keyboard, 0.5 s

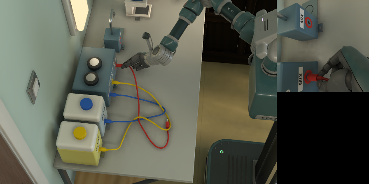R -138 1682 1202, -90 39 -21, 11 64 76, 0, tips 12 37 124, 16 56 125, 6 44 68, -10 42 60, -22 40 55. Base. Camera 1736, -4 85 53, 100 4 0

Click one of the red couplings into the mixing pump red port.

> a1 ring 0 0 1
